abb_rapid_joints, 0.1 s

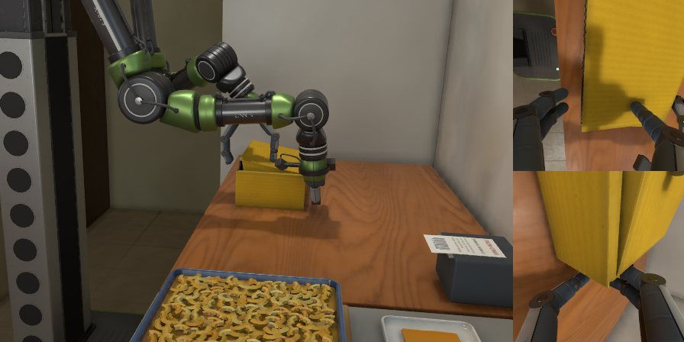R joints 0 19 76 7 -89 -88, 607 -107 47, 9 73 -68, -5 68 73, 22, tips 0 -20 146, 12 18 146, -12 19 146. L joints -47 6 106 -30 -80 -138, 445 -80 110, 6 0 -100, 100 -2 6, 89, tips 0 55 146, 12 -51 147, -12 -51 147. Torso joints 641. Base. Camera 581 -1332 419, -9 96 -26, 99 10 3
T_ROB_R: MoveAbsJ [0.1,18.8,75.9,6.9,-88.6,-88.2], vmax, fine, tool0;
T_ROB_R: g_MoveTo 21.5;
T_ROB_R: Set_thumb [0.0,-20.1,145.6];
T_ROB_R: Set_index [11.5,18.5,146.2];
T_ROB_R: Set_middle [-11.5,18.6,146.3];
T_ROB_L: MoveAbsJ [-46.9,6.0,106.2,-30.2,-79.9,-137.6], vmax, fine, tool0;
T_ROB_L: g_MoveTo 88.8;
T_ROB_L: Set_thumb [0.0,55.0,145.6];
T_ROB_L: Set_index [11.5,-50.9,147.2];
T_ROB_L: Set_middle [-11.5,-50.9,147.2];
Set_torso [641.3];
Set_base [0.0,0.0,0.0];

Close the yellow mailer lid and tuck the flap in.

T_ROB_R: MoveAbsJ [0.1,18.9,75.8,6.9,-88.6,-88.2], vmax, fine, tool0;
T_ROB_R: g_MoveTo 21.7;
T_ROB_R: Set_thumb [0.0,-20.0,145.7];
T_ROB_R: Set_index [11.5,18.8,146.3];
T_ROB_R: Set_middle [-11.5,18.7,146.2];
T_ROB_L: MoveAbsJ [-46.3,6.6,104.9,-27.9,-81.4,-138.2], vmax, fine, tool0;
T_ROB_L: g_MoveTo 101.0;
T_ROB_L: Set_thumb [0.0,62.8,145.1];
T_ROB_L: Set_index [11.5,-55.6,146.9];
T_ROB_L: Set_middle [-11.5,-55.6,146.9];
Set_base [0.1,0.0,0.0];
